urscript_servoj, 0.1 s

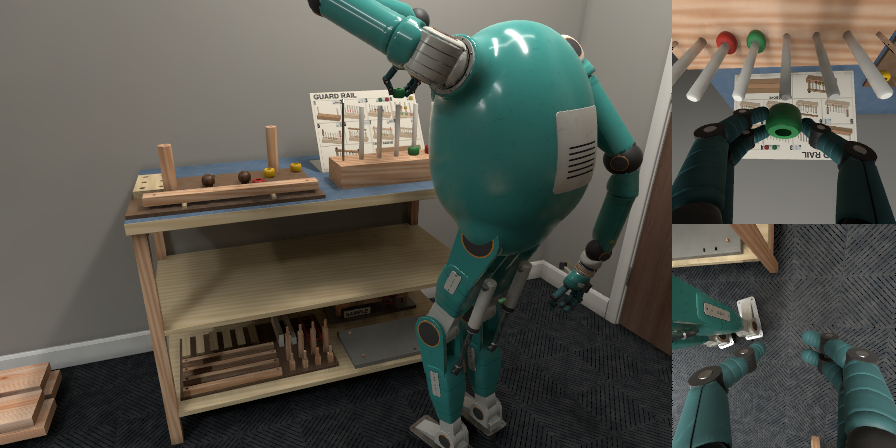R joints -33 17 -15 52 136 -15 -15, -99 -324 413, 30 13 -94, -24 -95 -21, 39, tips 0 -29 145, 12 28 147, -12 28 147. L joints 118 45 -82 125 78 -71 -5, 392 -35 1091, 49 -24 -84, 44 90 0, 31, tips 0 25 145, 12 -24 147, -12 -22 147. Torso joints 485. Base. Camera -697 1055 1237, 74 -56 -37, -61 -79 -1
servoj([-0.5736, 0.3032, -0.2545, 0.8996, 2.3769, -0.2585, -0.2549]) # right
rq_move(175) # right
set_thumb([0.000, -0.029, 0.145]) # right
set_index([0.012, 0.028, 0.147]) # right
set_middle([-0.012, 0.028, 0.147]) # right
servoj([2.0558, 0.7931, -1.4301, 2.1785, 1.3625, -1.2416, -0.0956]) # left
rq_move(191) # left
set_thumb([0.000, 0.025, 0.145]) # left
set_index([0.012, -0.024, 0.147]) # left
set_middle([-0.012, -0.022, 0.147]) # left
set_torso([0.485])
set_base([0.000, 0.000, 0.0000])

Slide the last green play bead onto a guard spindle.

servoj([-0.5737, 0.3036, -0.2552, 0.9005, 2.3768, -0.2575, -0.2541]) # right
set_index([0.012, 0.028, 0.146]) # right
set_middle([-0.012, 0.028, 0.146]) # right
servoj([2.0333, 0.7877, -1.4393, 2.1751, 1.3494, -1.2313, -0.0958]) # left
rq_move(222) # left
set_thumb([0.000, 0.019, 0.143]) # left
set_index([0.012, -0.018, 0.145]) # left
set_middle([-0.012, -0.017, 0.146]) # left
set_base([0.000, 0.000, -0.0001])
